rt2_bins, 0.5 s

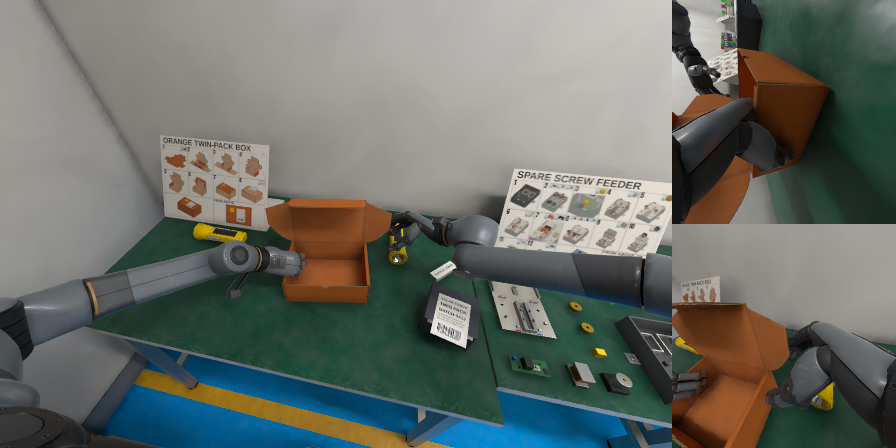R 631 -57 944, -11 73 -67, 98 18 3, 60, tips 17 9 124, 27 85 125, 6 85 125, -16 85 121. L 571 218 839, 66 9 -74, -5 100 8, 4, tips 17 -36 123, 24 -58 123, 6 -56 124, -13 -54 120. Base. Head 9 43. Camera 131 12 1443, 72 12 -68, 16 -99 0

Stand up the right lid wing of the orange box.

0 94 152 135 133 114 134 97 128 128 128 128 128 128 128 128 128 128 128 128 128 128 128 128 128 128 255 128 128 128 128 128 128 128 128 128 128 128 128 128 128 128 128 128
